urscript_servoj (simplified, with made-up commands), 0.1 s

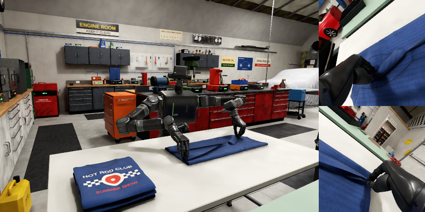R joints 68 49 -66 118 -155 65 -120, 569 -155 837, 34 7 -94, 92 18 35, 0, tips 16 38 125, 21 53 126, 6 53 127, -13 47 122, -28 49 109. L joints 113 86 -103 140 61 -82 78, 376 331 850, -10 -4 -99, -92 -37 11, 0, tips 15 -41 125, 22 -55 126, 2 -49 125, -12 -47 122, -27 -49 109. Torso joints 183. Base. Camera 1537 -597 1287, -95 28 -16, 28 96 1
right: servoj([1.1898, 0.8628, -1.1451, 2.0589, -2.7023, 1.1270, -2.1008])
right: rq_move(255)
right: set_thumb([0.016, 0.038, 0.125])
right: set_index([0.021, 0.053, 0.126])
right: set_middle([0.006, 0.053, 0.127])
right: set_ring([-0.013, 0.047, 0.122])
right: set_little([-0.028, 0.049, 0.109])
left: servoj([1.9693, 1.4945, -1.8027, 2.4465, 1.0623, -1.4363, 1.3655])
left: rq_move(255)
left: set_thumb([0.015, -0.041, 0.125])
left: set_index([0.022, -0.055, 0.126])
left: set_middle([0.002, -0.049, 0.125])
left: set_ring([-0.012, -0.047, 0.122])
left: set_little([-0.027, -0.049, 0.109])
set_torso([0.183])
set_base([0.000, 0.000, 0.0000])

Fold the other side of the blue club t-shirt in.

right: servoj([1.1808, 0.8670, -1.1456, 2.0618, -2.7155, 1.1187, -2.0944])
right: set_thumb([0.020, 0.075, 0.106])
right: set_index([0.019, 0.029, 0.115])
right: set_middle([0.005, 0.041, 0.120])
left: servoj([1.9563, 1.4918, -1.8091, 2.4415, 1.0550, -1.4333, 1.3848])
left: set_thumb([0.020, -0.078, 0.105])
left: set_index([0.020, -0.032, 0.116])
left: set_middle([0.005, -0.040, 0.120])
